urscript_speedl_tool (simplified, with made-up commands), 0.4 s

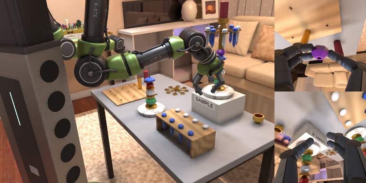R 250 358 828, 4 94 34, -99 0 11, 31, tips 0 -24 146, 12 24 147, -12 24 147. L -50 436 1375, 42 91 0, -3 1 100, 29, tips 0 23 128, 12 -23 130, -12 -23 130. Base. Camera 538, -3 39 92, 100 7 0

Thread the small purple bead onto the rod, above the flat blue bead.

right: speedl(in_tool([0.000, 0.000, 0.000, 0.00, 0.00, 0.00]), a=5)
right: rq_move(191)
right: set_thumb([0.000, 0.000, 0.000])
right: set_index([0.000, 0.000, 0.000])
right: set_middle([0.000, 0.000, 0.000])
left: speedl(in_tool([-0.084, -0.187, -0.107, 0.18, 0.03, 0.35]), a=5)
left: rq_move(228)
left: set_thumb([0.000, 0.000, 0.000])
left: set_index([0.000, 0.000, 0.000])
left: set_middle([0.000, 0.000, 0.000])
set_base([0.000, 0.000, 0.000])
